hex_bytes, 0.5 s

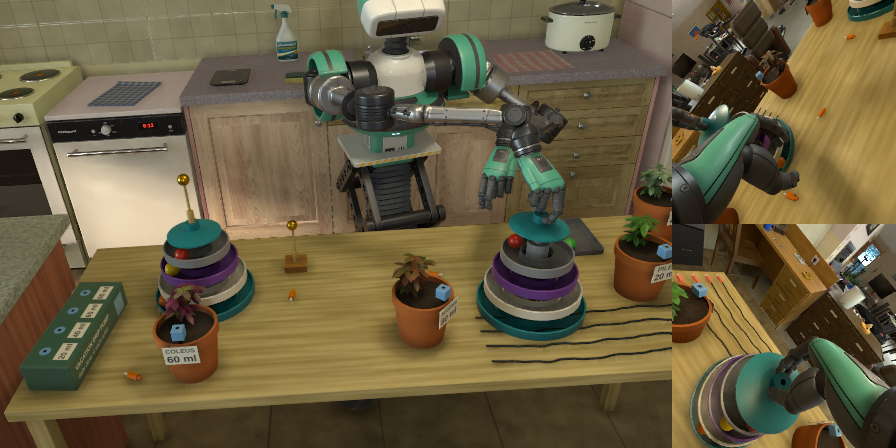R 422 666 1123, -1 100 1, 44 2 -90, 22, tips 19 26 125, 22 61 126, 6 63 124, -10 43 56, -22 42 51. L 358 739 1331, -1 100 0, 49 0 87, 46, tips 15 -16 124, 24 -76 125, 7 -77 126, -10 -40 66, -21 -39 60. Base. Camera 918, -3 51 86, 100 5 0

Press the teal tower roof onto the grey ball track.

80680485D7FE8017F1EDC7DD7F57FF8008008007FE80D80980080080080080080080080080080080080085B800800800800800800800800800800800800800800800800800800
